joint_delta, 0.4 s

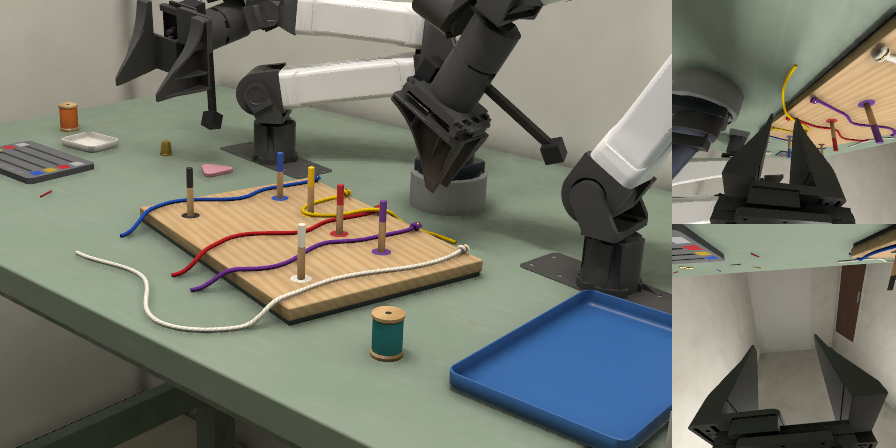R joints -48 -81 167 22 32 -23, 266 -324 131, 97 21 -16, -23 97 -13, 75. L joints 80 -30 140 41 93 2, 105 84 74, 13 -48 -87, 97 23 2, 28. Camera 954 884 433, -61 -71 -34, -76 65 2

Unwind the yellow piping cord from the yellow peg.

L509510500493502489500
